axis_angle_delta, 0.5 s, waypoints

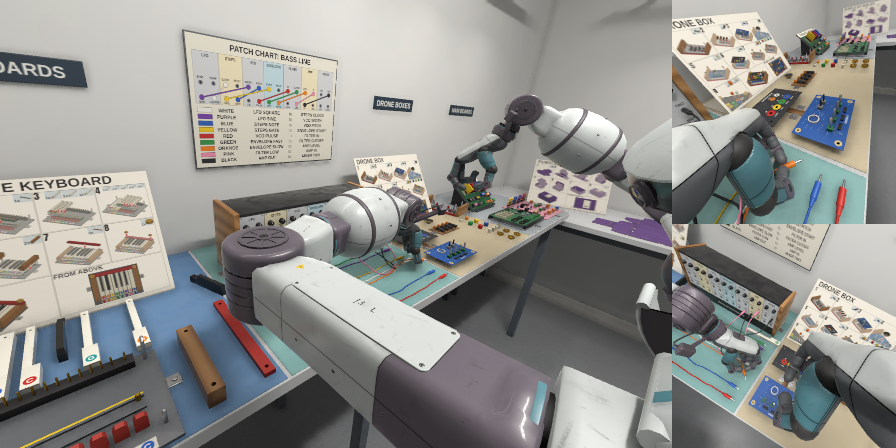R 629 -443 242, -24 15 -96, 97 10 -23, 8, tips 24 38 133, 26 79 135, 8 54 93. L 687 -316 18, -26 -23 -94, -74 67 4, 0, tips 24 -41 133, 28 -65 135, 9 -54 85. Base. Camera 226 441 450, 70 -62 -36, -64 -76 7

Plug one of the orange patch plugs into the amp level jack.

right position: 0.0 0.0 0.0; gripper: 0.8; thumb: -0.1 -0.1 0.0; index: 0.0 0.0 0.0; middle: 0.0 0.1 0.0
left position: -3.0 -2.3 6.1; rotation: 0.09 0.11 0.99 22.5; gripper: 0.0; thumb: 0.1 -0.7 -0.3; index: 0.2 0.8 -0.5; middle: 0.0 -0.1 -0.6
base: 0.0 0.0 0.0
